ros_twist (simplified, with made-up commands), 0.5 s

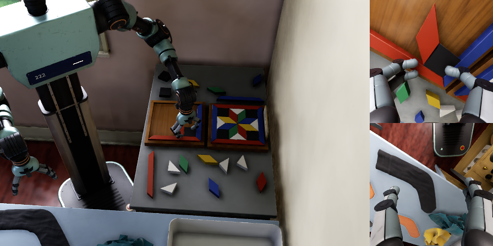R 261 -244 170, 0 0 -100, 0 100 0, 126, tips 0 -75 146, 12 74 147, -12 74 147. L 267 424 45, 0 0 -100, 3 100 0, 48, tips 0 33 129, 12 -31 131, -12 -32 130. Base. Camera 1224 -160 1402, -56 34 -75, 53 85 -1

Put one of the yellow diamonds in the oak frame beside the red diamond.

right_twist: {linear: {x: 0.002, y: 0.000, z: 0.000}, angular: {x: 0.00, y: 0.00, z: 0.00}}
right_gripper: {position: 0.126}
right_thumb: {thumb_x: 0.000, thumb_y: 0.000, thumb_z: 0.000}
right_index: {index_x: 0.000, index_y: 0.000, index_z: 0.000}
right_middle: {middle_x: 0.000, middle_y: 0.000, middle_z: 0.000}
left_twist: {linear: {x: 0.241, y: 0.021, z: -0.008}, angular: {x: 0.00, y: 0.00, z: 0.89}}
left_gripper: {position: 0.048}
left_thumb: {thumb_x: 0.000, thumb_y: 0.000, thumb_z: 0.000}
left_index: {index_x: 0.000, index_y: 0.000, index_z: 0.000}
left_middle: {middle_x: 0.000, middle_y: 0.000, middle_z: 0.000}
cmd_vel: {linear: {x: 0.000, y: 0.000}, angular: {z: 0.000}}
